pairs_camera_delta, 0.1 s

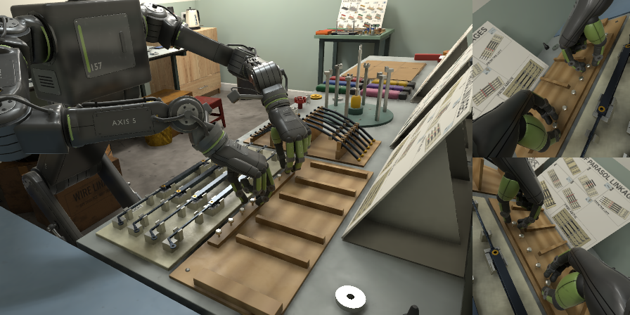R 32 83 741, 11 90 42, 99 -7 -11, 14, tips 15 32 124, 24 61 125, 7 61 126, -10 40 66, -21 39 59. L 122 19 860, 8 92 39, -44 -31 84, 14, tips 15 -32 124, 24 -62 126, 6 -61 125, -10 -40 66, -21 -39 59. Base. Camera 420, -6 -90 -43

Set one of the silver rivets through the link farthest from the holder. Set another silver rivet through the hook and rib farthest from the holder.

R: position x=+0 y=+1 z=+1 grip=+1 thumb thumb_x=+0 thumb_y=+0 thumb_z=+0 index index_x=+0 index_y=+0 index_z=+0 middle middle_x=+0 middle_y=+0 middle_z=+0 ring ring_x=+0 ring_y=+0 ring_z=-1 little little_x=+0 little_y=+0 little_z=-1 | L: position x=-1 y=+2 z=+1 rotation rx=-0.1 ry=+0.2 rz=+0.0 thumb thumb_x=+0 thumb_y=+0 thumb_z=+0 index index_x=+1 index_y=+0 index_z=+0 middle middle_x=+0 middle_y=-1 middle_z=+0 ring ring_x=+0 ring_y=+0 ring_z=+0 little little_x=+0 little_y=+0 little_z=+0 | base forward=+0 left=+0 turn_left=+0.0
